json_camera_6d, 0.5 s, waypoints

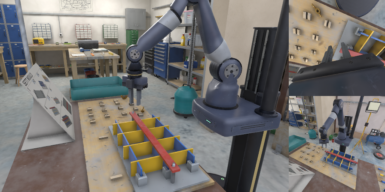R -44 27 909, 0 95 32, 84 18 -52, 30. Base. Camera 434, 1 -95 -32
{"arm": {"position": [-0.044, 0.027, 0.909], "rotation": [0.549, -0.269, 0.791, 0.836, 0.181, -0.518], "gripper": 0.030}, "base": [0.000, 0.000, 0.000]}

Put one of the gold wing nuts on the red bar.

{"arm": {"position": [-0.082, -0.020, 1.044], "rotation": [0.920, -0.121, 0.372, 0.391, 0.298, -0.871], "gripper": 0.030}, "base": [0.000, 0.000, 0.000]}
